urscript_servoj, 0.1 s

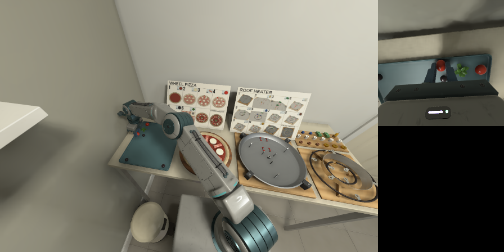R joints -40 67 31 48 -25 63 -26, 501 580 26, 1 17 -99, 100 -5 0, 23. Torso joints 540. Base. Head 8 46. Camera 4 162 672, 68 9 -72, 13 -99 0
servoj([-0.6899, 1.1730, 0.5383, 0.8292, -0.4438, 1.0920, -0.4466])
rq_move(202)
set_torso([0.540])
set_base([0.000, 0.000, 0.0000])
set_head([0.1335, 0.8097])

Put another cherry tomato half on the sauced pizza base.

servoj([-0.6564, 1.1312, 0.5929, 0.8634, -0.4815, 1.1208, -0.4273])
rq_move(204)
set_torso([0.542])
set_base([0.000, 0.000, -0.0002])
